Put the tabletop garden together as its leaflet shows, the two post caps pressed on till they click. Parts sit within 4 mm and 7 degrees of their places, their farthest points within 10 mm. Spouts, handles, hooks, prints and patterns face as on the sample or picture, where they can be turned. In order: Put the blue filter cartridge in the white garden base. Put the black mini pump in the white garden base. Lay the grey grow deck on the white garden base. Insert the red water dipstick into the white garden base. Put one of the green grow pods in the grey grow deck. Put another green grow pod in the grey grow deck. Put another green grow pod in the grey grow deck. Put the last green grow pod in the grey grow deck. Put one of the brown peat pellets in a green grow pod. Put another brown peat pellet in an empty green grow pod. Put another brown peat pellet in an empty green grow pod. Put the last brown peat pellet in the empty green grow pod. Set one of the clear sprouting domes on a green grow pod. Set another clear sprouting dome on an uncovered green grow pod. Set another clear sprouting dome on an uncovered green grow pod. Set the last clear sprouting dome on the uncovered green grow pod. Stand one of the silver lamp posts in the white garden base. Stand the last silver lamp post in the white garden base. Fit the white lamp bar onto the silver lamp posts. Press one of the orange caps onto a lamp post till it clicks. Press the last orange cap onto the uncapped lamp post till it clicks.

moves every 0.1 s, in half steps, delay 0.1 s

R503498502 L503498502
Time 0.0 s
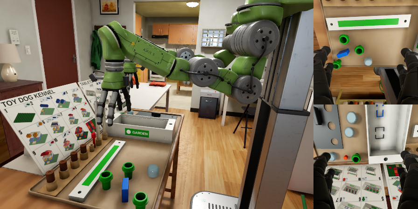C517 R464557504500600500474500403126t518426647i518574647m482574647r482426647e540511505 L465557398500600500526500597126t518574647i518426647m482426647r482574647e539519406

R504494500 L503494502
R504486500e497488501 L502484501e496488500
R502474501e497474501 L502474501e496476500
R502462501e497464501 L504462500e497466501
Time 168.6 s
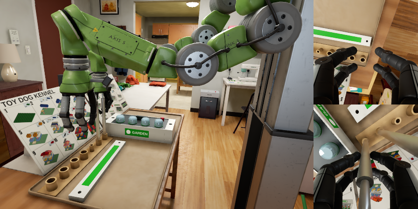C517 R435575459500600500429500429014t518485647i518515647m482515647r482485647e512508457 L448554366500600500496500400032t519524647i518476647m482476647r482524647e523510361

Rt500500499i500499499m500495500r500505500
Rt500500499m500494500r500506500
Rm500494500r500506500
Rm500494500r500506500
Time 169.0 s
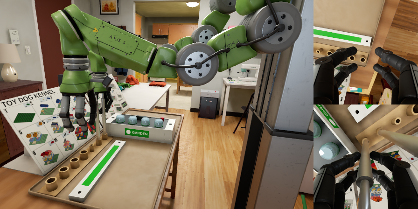C517 R435575459500600500429500429015t518484647i518515647m482509647r482491647e512508457 L448554366500600500496500400032t519524647i518476647m482476647r482524647e523510361

Ri500497499m500498499r500502499
Rt500514494i500479490m500481489r500519489
Rt500527486i500462477m500465475r500535475
Rt500535478i500454465m500457463r500543463
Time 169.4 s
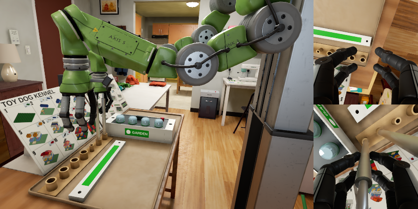C517 R435575459500600500429500429010t518486646i518512646m482505645r482495645e512508457 L448554366500600500496500400032t519524647i518476647m482476647r482524647e523510361

Ri500455467m500458465r500542465
R503490499
R503478499e497486501 Le497502501
R502466501t500532480
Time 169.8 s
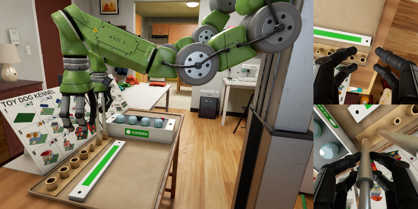C517 R435572459500600500429500429010t518487645i518513646m482504645r482495645e513507457 L448554366500600500496500400032t519524647i518476647m482476647r482524647e523510361

R502456501
R503450502
R504448505
R504452512
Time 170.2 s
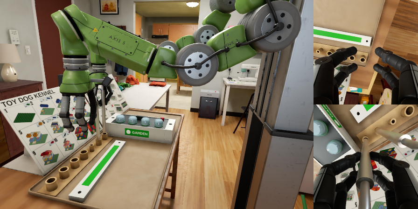C517 R435563459499600500429500429010t518487645i518513646m482504645r482495645e513504457 L448554366500600500496500400032t519524647i518476647m482476647r482524647e523510361

R505454519
R507460535
R510464556
R514472577
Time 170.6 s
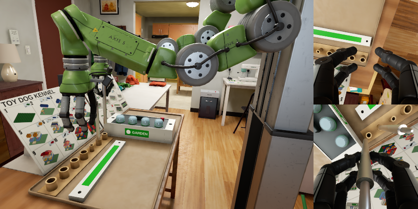C517 R436554467500600500430500429010t518487645i518513646m482504645r482495645e513501460 L448554366500600500496500400032t519524647i518476647m482476647r482524647e523510361

R515482594
R515494594
R512504580
R509512555
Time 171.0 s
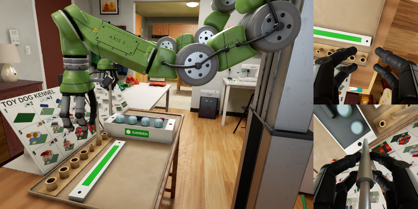C517 R438553486500600499430499429010t518487645i518513646m482504645r482495645e513500469 L449554366500600500496500400032t519524647i518476647m482476647r482524647e523510361

R507516530
R505514510
R502504501
hold
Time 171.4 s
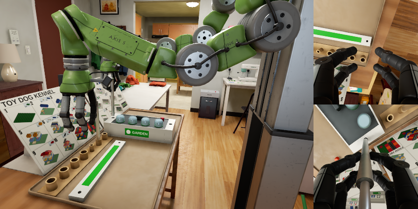C517 R439556491500600500430500429010t518487645i518513646m482504645r482495645e513501471 L448554366500600500496500400032t519524647i518476647m482476647r482524647e523510361

hold
hold
R503506499
R503514499
R503516499
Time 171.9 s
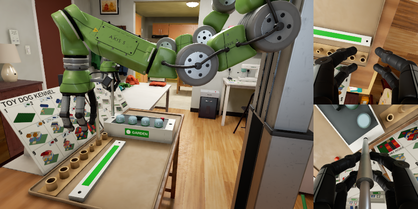C517 R439557491500600500429500429010t518487645i518513646m482504645r482495645e513501471 L449554366500600500496500400032t519524647i518476647m482476647r482524647e523510361

R501514498
R504518498
R506520499
R507528500
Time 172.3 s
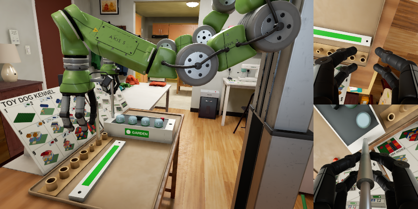C517 R439560490499600500429500429010t518487645i518513645m482504645r482495645e513502470 L449553366500600500496500400032t519524647i518476647m482476647r482524647e523510361

R507532500499500497500
R507538500
R506544499
R507544500
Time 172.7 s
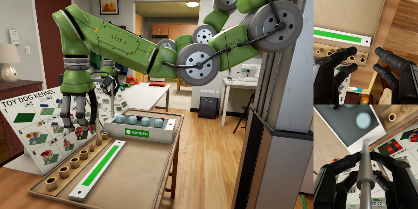C517 R438564490500600500429500429009t518487645i518513645m482504645r482495645e512503471 L449554366500600500496500400032t519524647i518476647m482476647r482524647e523510361

R507542500
R509542501
R510542499
R510542499
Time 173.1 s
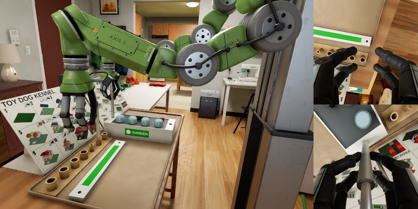C517 R439569490501600499429500429009t518487645i518513645m482504645r482495645e512504471 L449554366500600500496500400032t519524647i518476647m482476647r482524647e523510361

R507538500
R507532500
hold
hold
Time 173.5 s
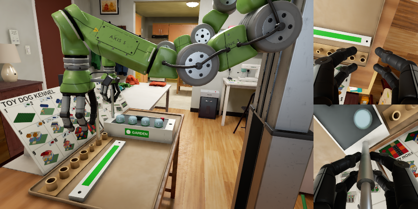C517 R438572491500600499429500429009t518487645i518513645m482504645r482495645e512505471 L449554366500600500496500400032t519524647i518476647m482476647r482524647e523510361

hold
R508508498t500517492i500474487m500476486r500524486
R507502500t500499500i500499500m500499500r500501500
R506500499i500501500m500501500r500499500
Rt500499500i500501500m500501500r500499500
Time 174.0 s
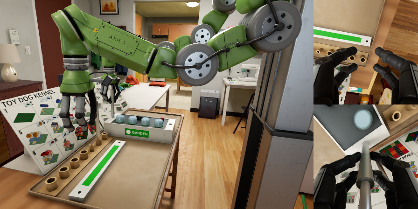C517 R439571490501600499429500429012t518486645i518514646m482506646r482494646e513505471 L448554366500600500496500400032t519524647i518476647m482476647r482524647e523510361

Rt500499500i500501500m500501499r500499499
Rt500498500i500501500m500502500r500498500
R503498499t500492500i500506500m500510500r500490500 L503498502
R504488500t500493501i500507500m500512501r500488501 L498498518
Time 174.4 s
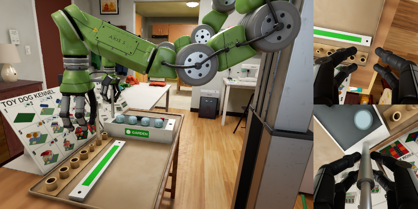C517 R439572490501600499429500429017t518484645i518516646m482508646r482492645e513505471 L449553366500600500496500400032t519524647i518476647m482476647r482524647e523510361

R504474500502500501500t500496501i500505500m500511501r500489501 L492496540
R503450499t500500501i500501501 L484492568
R503430499i500499500 L481488592
R502422501t500501500i500499500m500502500 L479486602
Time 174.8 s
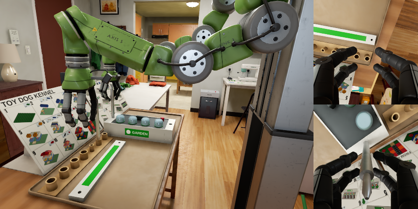C517 R439564490500600500429500429027t518478647i518522647m482520647r482480646e514503470 L446553377500600499496499400032t519524647i518476647m482476647r482524647e519508365

R503424499r500499500 L477486606
R504422500 L477488606502492501500
R506422501 L477488606502486501500
R515426507 L477486606502482501500
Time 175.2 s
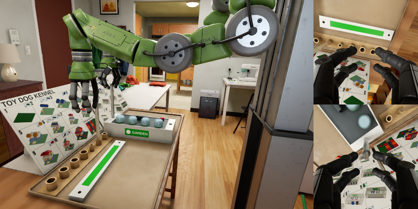C517 R439547490500600500429500429026t518479646i518521646m482521647r482479646e513497471 L440550401500600499500499400032t519524647i518476647m482476647r482524647e509502375

R528432515 L477486606502480501500
R549444528 L477486606502480501500
R568458542 L478486604501480503500
R583480551498498499500 L480488593502480504500e460472558
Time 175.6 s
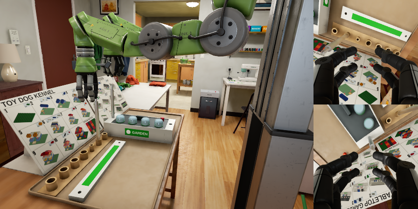C517 R447533495500600500429500429026t518479646i518521646m482521647r482479646e519493472 L434547424501600499515499401032t519524647i518476647m482476647r482524647e499494388

R592500557499494497500e530502509 L485490578503484502500e465476549
R597512560501492498500 L490492555502488501500
R597518560500492500500 L492494532
R596518557501492498500 L496496514502496501500
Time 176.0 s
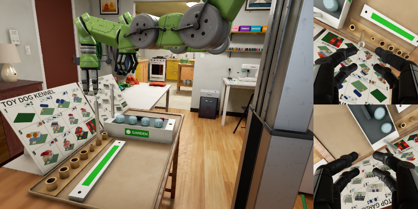C517 R466533508499600500433499426026t518479646i518521646m482521647r482479646e534496475 L431546440501600499525499403032t519524647i518476647m482476647r482524647e494489396

R595518556501492498500
R596518557501492498500 L501500494502500501500
R595518559501492498500
R594518558501492498500
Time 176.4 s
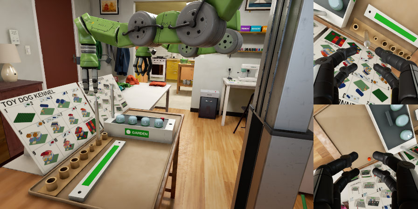C517 R489538523499600500438499422026t518479646i518521646m482521647r482479646e546499475 L430546441500600500526500403032t519524647i518476647m482476647r482524647e493489396

R594520558501492498500 L501498498
R594518558501492498500
R594518558501492498500
R595516556501492498500
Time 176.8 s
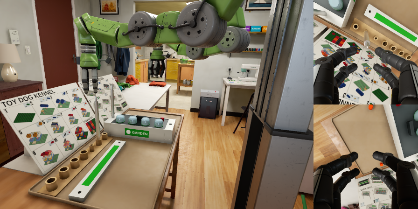C517 R507541535499600500442499418026t518479646i518521646m482521647r482479646e554501477 L430545441500600500526500403032t519524647i518476647m482476647r482524647e493489396

R595516556501492498500
R593516555501492498500
R595516556501492498500
R592516557501492498500
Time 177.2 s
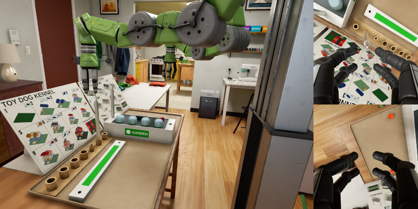C517 R530546550499600499448499414026t518479646i518521646m482521647r482479646e559501481 L430545441500600500526500403032t519524647i518476647m482476647r482524647e493489396

R592516557501492498500
R592516557503492499500
R592514557503492499500
R594514558503492499500
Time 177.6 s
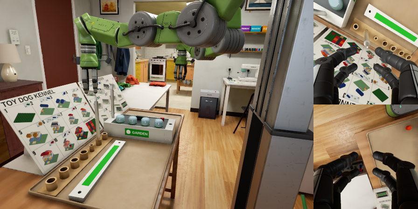C517 R547549561499600500453499412026t518479646i518521646m482521647r482479646e564501488 L430546441500600500526500403032t519524647i518476647m482476647r482524647e493489396

R594516558503492499500
R592516557501492498500
R590514556501492498500
R582512550503494499500
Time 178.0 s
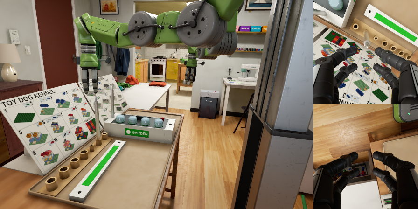C517 R570554576499600499459499409026t518479646i518521646m482521647r482479646e570499500 L430545441500600500526500403032t519524647i518476647m482476647r482524647e493489396

R569510540503496499500
R550506529
R533502518503498499500
R516500508
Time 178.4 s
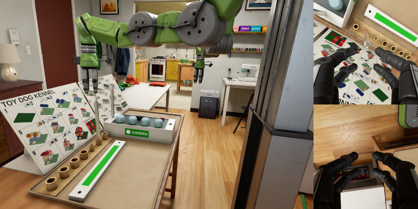C517 R581556583499600500461499408026t518479646i518521646m482521647r482479646e575497507 L430545441500600500526500403032t519524647i518476647m482476647r482524647e493489396

hold
R501498498
hold
hold
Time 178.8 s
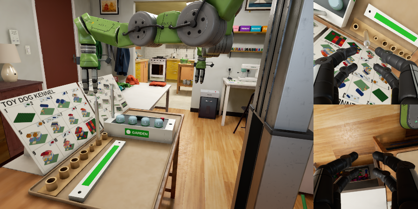C517 R583556584500600500462500408026t518479646i518521646m482521647r482479646e575497507 L430546441500600500526500403032t519524647i518476647m482476647r482524647e493489396

hold
R499498494
L503498495
hold
hold
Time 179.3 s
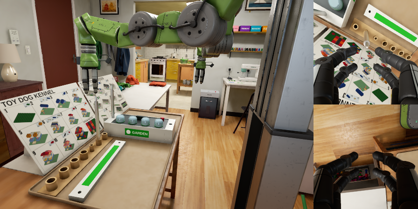C517 R582556584500600500462500408026t518479646i518521646m482521647r482479646e575498506 L430545441500600500526500403032t519524647i518476647m482476647r482524647e493489396

hold
L500516496
L501534494
L501550494
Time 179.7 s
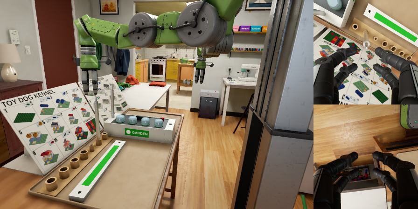C517 R582556584500600500462500408026t518479646i518521646m482521647r482479646e575498507 L430549441500600499526499403032t519524647i518476647m482476647r482524647e493491396

L500560496502500501500
L500566496
L502566497
L502564497
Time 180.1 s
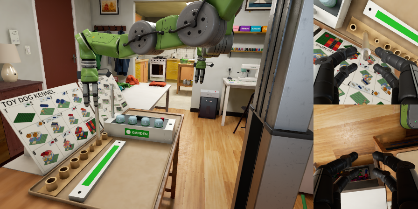C517 R582556584500600500462500408026t518479646i518521646m482521647r482479646e575498507 L430566440500600500526500403032t519524647i518476647m482476647r482524647e493496396

L501560498
L501546498
L504530498
L502512497
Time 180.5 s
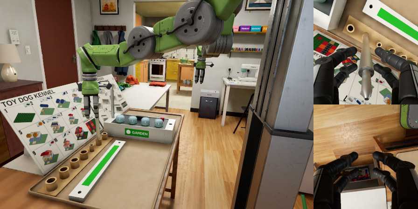C517 R582556584500600500462500408026t518479646i518521646m482521647r482479646e575498507 L430575440500600500526500403032t519524647i518476647m482476647r482524647e493499396

L502502497
hold
hold
Lt500497500i500503500m500503500r500497500
Lt500495500i500506500m500505500r500495500
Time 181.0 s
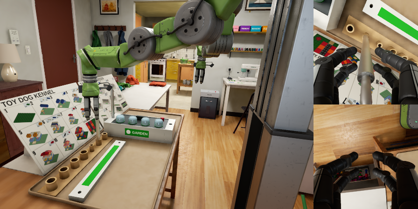C517 R582556584500600500462500408026t518479646i518521646m482521647r482479646e575498507 L430575440500600500526500403032t519524647i518476647m482476647r482524647e493499396

Lt500495500r500495500
Lt500495500i500506500m500505500r500495500
Lt500495500i500506500m500505500r500495500
Lt500495500i500506500m500505500r500495500
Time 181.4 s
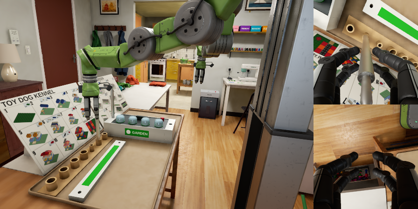C517 R582556584500600500462500408026t518479646i518521646m482521647r482479646e575498507 L430575440500600500526500403018t519517647i518483647m482482647r482518647e493499396

Lt500495500i500506500m500505500r500495500
Lt500499500i500501500m500505500r500495500
Lm500505500r500495500
Lm500505500r500495500
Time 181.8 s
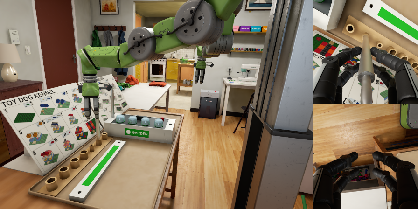C517 R582556584500600500462500408026t518479646i518521646m482521647r482479646e575498507 L430575440500600500526500403015t519516647i518485648m482488647r482512647e493499396

Li500501499m500505500r500495500
Lm500505500r500495500
Lm500505500r500495500
Lt500492497i500512496m500509496r500491496
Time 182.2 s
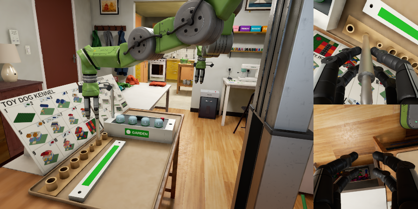C517 R582556584500600500462500408026t518479646i518521646m482521647r482479646e575498507 L430575440500600500526500403015t519516647i518485647m482492647r482507647e493499396

Lt500478490i500530484m500527483r500473483
Lt500468480i500544469m500540467r500460467
L502496497t500465477i500546464m500542463r500458463
Re499488502 L501484498i500547465r500458464e499500502
L501468498t500467479m500541465
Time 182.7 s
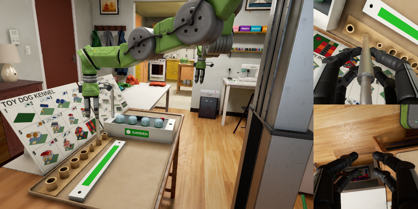C517 R582556584500600500462500408026t518479646i518521646m482521647r482479646e575497506 L430574440500600500526500403009t519512646i518487646m482495645r482504645e493499396

L502456497
L504452498
L504448498
L506448499
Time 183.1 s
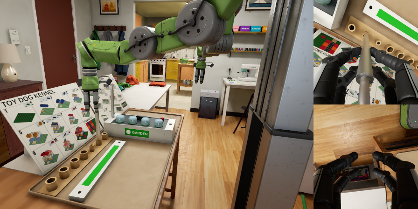C517 R582556584500600500462500408026t518479646i518521646m482521647r482479646e575496506 L430564440499600500526500403009t519512646i518487646m482495645r482504645e494497395

L509450501
L515452502
L523454505
L531458507
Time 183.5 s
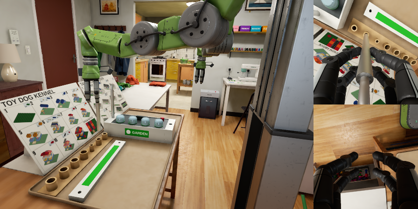C517 R582556584500600500462500408026t518479646i518521646m482521647r482479646e575496507 L433555441499600500526500403009t519512646i518487646m482495645r482504645e496495395

L547460515
L567464520
L586474527
L599486533
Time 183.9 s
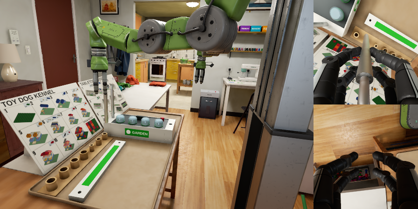C517 R582556584500600500462500408026t518479646i518521646m482521647r482479646e575496506 L447546446499600500526501403009t519512646i518487646m482495645r482504645e505494395

L606494535498508499500
L607498536499518497500
R499498497 L606502535501528498500
L606502535501536498500
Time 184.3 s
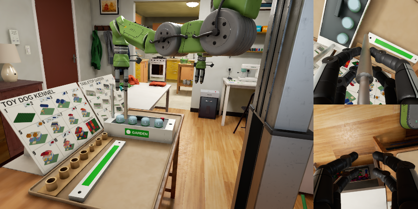C517 R582556584500600500462500408026t518479646i518521646m482521647r482479646e575496506 L467545454499600500517500401009t519512646i518487646m482495645r482504645e517496394

L607500536499538497500
L607500536499538497500
L607502536498538499500
L606502535500538500500
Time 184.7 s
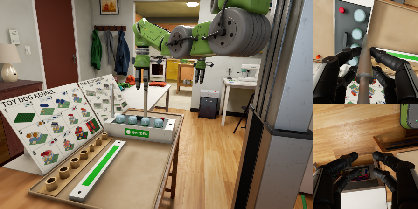C517 R582556584500600500462500408026t518479646i518521646m482521647r482479646e575496506 L493546463499600500485500401009t519512646i518487646m482495645r482504645e527497395

L604508533501538498500e536512510
L599516533501536498500e532514513
L579528525499532497500
L557538519499526497500
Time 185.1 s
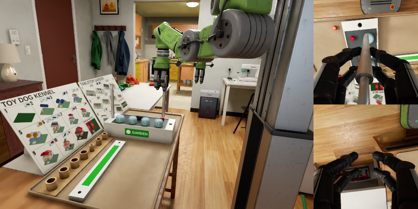C517 R582556584500600501462500408026t518479646i518521646m482521647r482479646e575497506 L512548470499600500461500408009t519512646i518487646m482495645r482504645e534500397

L532536508501518498500
L513526501503512499500
L504514498
hold
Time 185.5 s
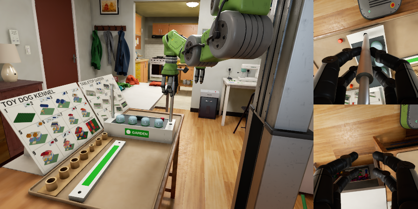C517 R582556584500600500462500408026t518479646i518521646m482521647r482479646e575497506 L518556472500600500450500413009t519512646i518487646m482495645r482504645e536503397

L499498497500500500500
hold
L501498498
L503504499
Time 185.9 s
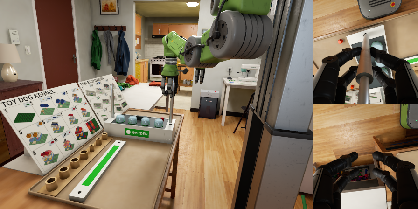C517 R582556584500600500462500408026t518479646i518521646m482521647r482479646e575497506 L518556472500600500450500413009t519512646i518487646m482495645r482504645e536503398

L502510501
L501514498
L502516497
L502518497
